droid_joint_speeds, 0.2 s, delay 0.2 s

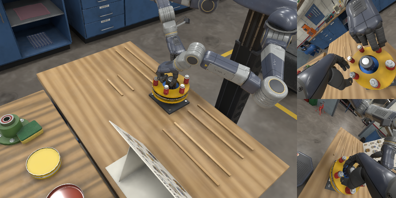R joints 48 92 -89 112 108 -57 -26, 379 -56 184, 0 0 -100, 9 100 0, 30, tips 15 24 124, 24 69 125, 6 69 125, -10 40 66, -21 39 60. L joints 34 79 -76 89 90 -68 -20, 504 33 183, 1 -1 -100, -32 95 -1, 30, tips 15 -25 125, 24 -69 125, 7 -70 125, -10 -40 66, -22 -39 60. Torso joints 620. Base. Camera 1051 695 896, -40 -59 -70, -85 53 4

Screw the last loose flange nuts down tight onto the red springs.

[-0.11, -0.11, 0.07, -0.18, 0.17, -0.27, -0.49, 0.69, 0.000, 0.000, 0.000, 0.000, 0.000, 0.000, 0.000, 0.000, 0.000, 0.000, 0.000, 0.000, 0.000, 0.000, 0.000, 0.04, 0.02, -0.04, 0.14, -0.21, 0.06, 0.45, 0.69, 0.000, 0.000, 0.000, 0.000, 0.000, 0.000, 0.000, 0.000, 0.000, 0.000, 0.000, 0.000, 0.000, 0.000, 0.000, 0.000, 0.000, 0.000, 0.00]
